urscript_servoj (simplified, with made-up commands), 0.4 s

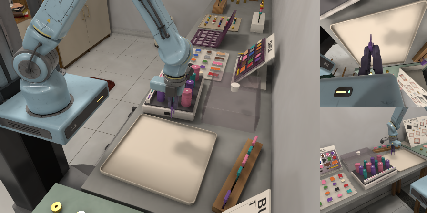R joints -20 33 -14 115 4 39 79, 512 76 127, 0 0 -100, 100 -4 0, 7. Torso joints 536. Camera 692 -574 633, -26 75 -61, 94 33 0
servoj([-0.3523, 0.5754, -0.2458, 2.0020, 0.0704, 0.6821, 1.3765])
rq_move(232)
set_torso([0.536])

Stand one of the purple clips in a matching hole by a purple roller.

servoj([-0.5680, 0.4670, -0.2496, 2.2076, 0.0995, 0.5636, 1.5323])
rq_move(253)
